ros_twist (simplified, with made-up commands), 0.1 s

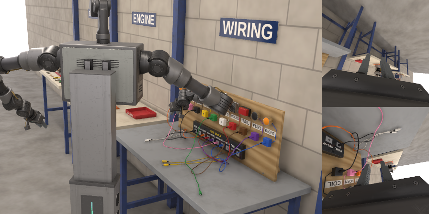R 543 -303 225, 69 32 -65, -45 89 -4, 30. L 383 487 137, 69 -18 -71, 26 97 0, 30. Base. Camera -1596 -484 865, 95 12 -27, 13 -99 3

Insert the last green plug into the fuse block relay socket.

right_twist: {linear: {x: -0.142, y: 0.004, z: -0.029}, angular: {x: -0.01, y: -0.05, z: 0.72}}
right_gripper: {position: 0.030}
left_twist: {linear: {x: 0.000, y: 0.000, z: 0.000}, angular: {x: 0.00, y: 0.00, z: 0.00}}
left_gripper: {position: 0.030}
cmd_vel: {linear: {x: 0.000, y: 0.000}, angular: {z: 0.00}}
